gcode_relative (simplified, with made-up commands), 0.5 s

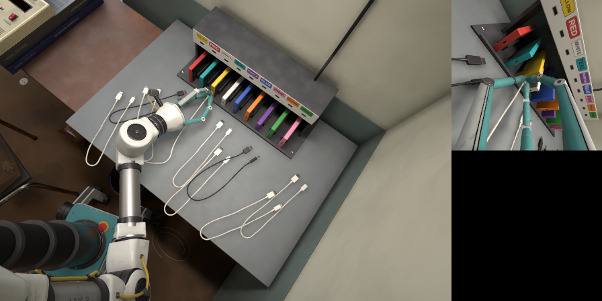R 597 -326 51, 84 -39 -38, -16 -84 51, 2, tips 0 -10 199, 5 1 198, -8 3 199. Base. Camera 180 -464 841, 32 3 -95, 33 -94 8

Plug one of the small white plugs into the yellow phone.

G91 G1 X0.3 Y0.2 Z-0.7 A0.0 B0.0 C0.0 S7.7
M100 (thumb) 1.0 -10.8 2.7
M100 (index) 3.2 3.0 0.7
M100 (middle) -11.2 10.7 4.7
